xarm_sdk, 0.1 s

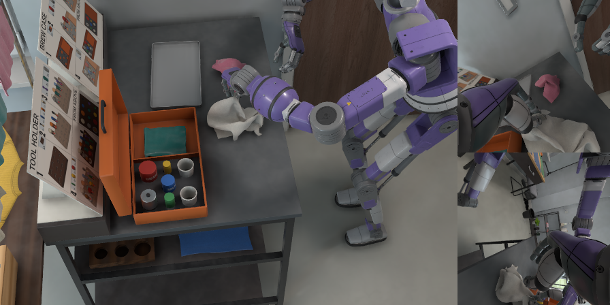R 395 -81 963, 58 27 -77, -43 90 0, 35, tips 15 22 124, 21 72 125, 4 72 125, -13 72 122. L 552 -22 914, 3 -7 -100, -26 96 -8, 0, tips 17 -35 123, 23 -49 125, 4 -45 125, -13 -47 122. Base. Camera 720 1359 2507, -6 -58 -81, -99 12 -2
right.set_servo_cartesian([394.6, -80.6, 962.9, -179.9, 39.9, -154.6])
right.set_gripper_position(309)
right.move_thumb(14.9, 21.8, 124.0)
right.move_index(20.6, 71.7, 125.5)
right.move_middle(3.8, 71.8, 125.5)
right.move_ring(-12.7, 72.5, 121.9)
left.set_servo_cartesian([552.4, -22.3, 914.1, -175.5, 0.6, -165.1])
left.set_gripper_position(0)
left.move_thumb(17.4, -34.8, 123.3)
left.move_index(22.7, -49.1, 125.3)
left.move_middle(3.9, -45.1, 124.5)
left.move_ring(-12.8, -47.1, 121.9)
base.move(0.0, 0.0, 0.0)

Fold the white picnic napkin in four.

right.set_servo_cartesian([394.7, -80.5, 963.3, -179.8, 40.0, -154.5])
right.set_gripper_position(311)
right.move_thumb(15.0, 21.7, 124.0)
right.move_index(20.6, 71.8, 125.5)
right.move_middle(3.8, 72.1, 125.4)
left.set_servo_cartesian([555.0, -10.3, 946.2, -173.0, 0.8, -158.0])
left.move_thumb(17.8, -58.5, 113.6)
left.move_index(18.5, -31.7, 117.5)
left.move_middle(4.5, -38.9, 121.2)
base.move(0.1, 0.1, 0.0)
